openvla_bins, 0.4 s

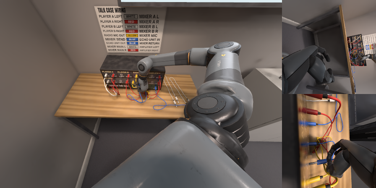R -19 -47 727, -54 19 82, 50 86 13, 0, tips 15 37 108, 24 50 109, 6 45 63, -14 43 56. L -137 536 476, 66 -69 29, 58 22 -79, 12, tips 17 -26 108, 26 -66 109, 6 -44 75, -13 -40 67. Base. Head -35 52. Camera 1443, 0 -61 -79

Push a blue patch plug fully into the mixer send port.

128 119 135 128 128 128 1 128 128 128 128 128 128 128 128 128 128 128 128 128 128 128 128 128 128 33 128 128 128 128 128 128 128 128 128 128 128 128 128 128 128 128 128
